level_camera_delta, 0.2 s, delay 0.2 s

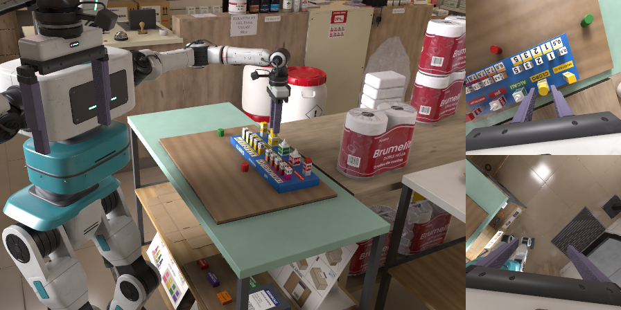R -258 330 720, 0 100 0, -49 0 -87, 128. L 175 677 1562, 0 100 0, -17 0 99, 40. Base. Camera 788, 1 45 89, 100 -3 0

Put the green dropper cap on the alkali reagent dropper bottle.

R500500500 L446473535500444500500 B500500500
